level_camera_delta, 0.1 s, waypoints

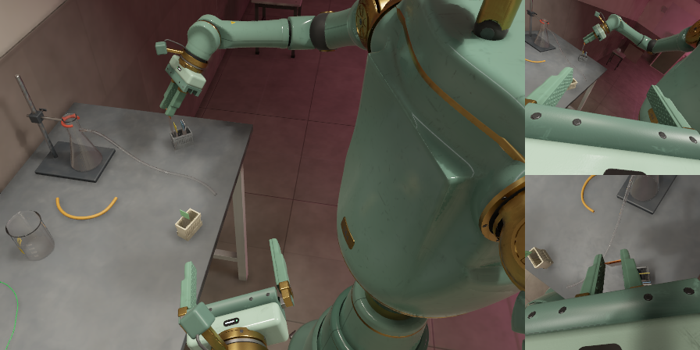R -240 678 884, -52 79 -33, -53 0 85, 24. L -40 506 321, -11 12 99, 96 -26 14, 110. Base. Camera 859, 0 72 69, 100 0 0

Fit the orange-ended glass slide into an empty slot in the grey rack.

R485504558501510500495 L500500500 B500500500
